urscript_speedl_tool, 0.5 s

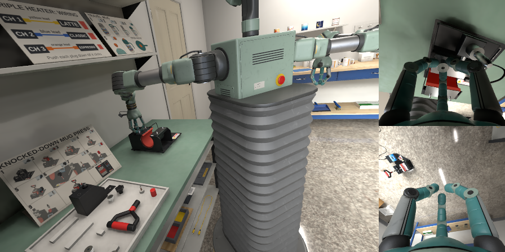R 751 276 1082, 0 100 0, -35 0 94, 14, tips 0 -15 147, 13 8 146, -13 7 146. L -398 410 1058, 0 100 1, -43 -1 90, 18, tips 0 18 146, 12 -8 144, -17 -6 145. Base. Camera 1372, -6 38 92, 99 15 0

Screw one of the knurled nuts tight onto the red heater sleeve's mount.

speedl(in_tool([0.000, 0.001, 0.000, 0.00, 0.00, 0.00]), a=5) # right
rq_move(229) # right
set_thumb([0.000, 0.000, 0.000]) # right
set_index([0.000, 0.000, 0.000]) # right
set_middle([0.000, 0.000, 0.000]) # right
speedl(in_tool([-0.001, 0.000, 0.000, 0.00, 0.00, 2.09]), a=5) # left
rq_move(251) # left
set_thumb([0.000, 0.000, 0.000]) # left
set_index([0.002, 0.001, 0.001]) # left
set_middle([0.002, 0.000, 0.000]) # left
set_base([0.000, 0.000, -0.002])
